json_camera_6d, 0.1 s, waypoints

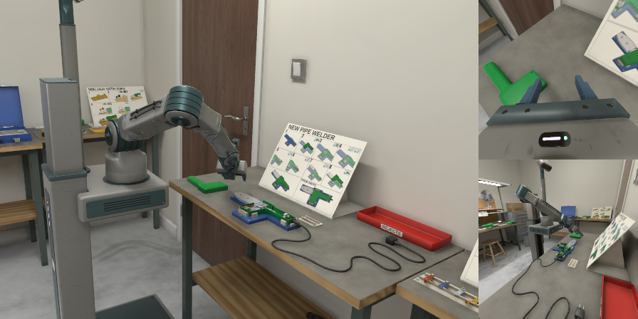R -17 71 1665, 12 42 90, 98 8 -16, 67. Base. Camera 575, 4 -96 -26
{"arm": {"position": [-0.017, 0.071, 1.665], "rotation": [0.141, -0.903, 0.406, 0.983, 0.079, -0.165], "gripper": 0.067}, "base": [0.000, 0.000, 0.000]}

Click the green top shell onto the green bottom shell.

{"arm": {"position": [-0.033, 0.068, 1.675], "rotation": [-0.012, -0.910, 0.414, 0.997, 0.022, 0.076], "gripper": 0.067}, "base": [0.000, 0.000, -0.001]}
